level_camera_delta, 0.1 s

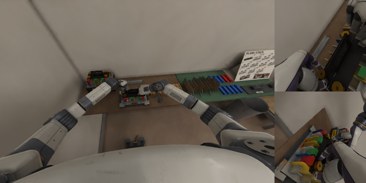R 46 642 454, -7 90 43, -99 -1 -13, 16, tips 15 25 124, 16 70 126, 7 43 69, -10 40 61, -22 40 55. L -112 642 495, 1 100 2, -38 2 -92, 15, tips 16 -26 124, 16 -68 125, 6 -44 67, -10 -40 60, -22 -41 54. Base. Head -7 53. Camera 745, 0 80 60, 100 0 0

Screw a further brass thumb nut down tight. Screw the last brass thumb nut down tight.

R501500501499454501501t500499500i500499500m500500504r500500501l501499503 L501500500501454500501t500500500i500500500m500500503r500500502l500500502 B500500500
